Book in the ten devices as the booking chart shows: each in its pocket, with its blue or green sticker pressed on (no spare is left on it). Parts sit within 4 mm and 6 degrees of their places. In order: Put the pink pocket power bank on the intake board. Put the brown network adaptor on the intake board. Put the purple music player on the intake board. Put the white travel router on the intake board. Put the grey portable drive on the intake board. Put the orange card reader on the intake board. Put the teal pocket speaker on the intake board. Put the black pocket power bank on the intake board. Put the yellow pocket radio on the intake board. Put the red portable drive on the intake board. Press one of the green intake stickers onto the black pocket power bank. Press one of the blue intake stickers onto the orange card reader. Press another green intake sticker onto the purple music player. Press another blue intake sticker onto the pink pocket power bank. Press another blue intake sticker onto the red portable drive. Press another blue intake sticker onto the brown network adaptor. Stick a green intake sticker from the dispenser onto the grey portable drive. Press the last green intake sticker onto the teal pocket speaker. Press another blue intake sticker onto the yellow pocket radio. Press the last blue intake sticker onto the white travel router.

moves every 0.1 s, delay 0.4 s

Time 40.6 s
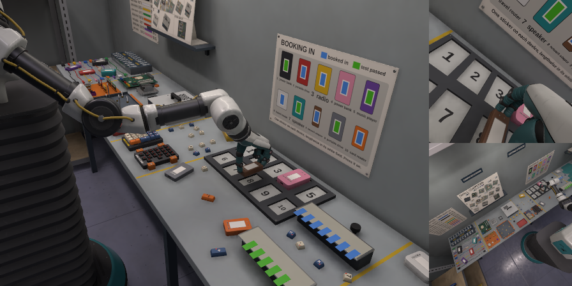C529 R531642471501600499585500552065t514505624i524585625m506586625r490543556l478542550e431593451

R499509501
R499507500
R498506500
R498503501
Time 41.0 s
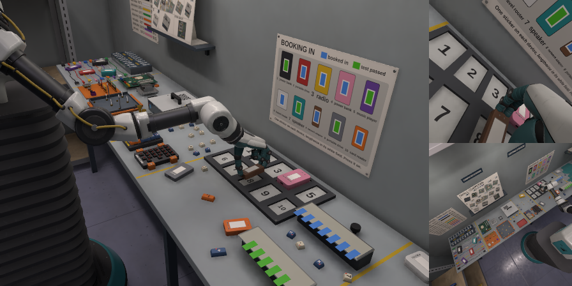C529 R531645472515599492586491550065t515505624i524585625m506585625r490543556l478542550e425600451

R497501501
R496500501
R495499501499500501500t502548488
R496499502499500503500
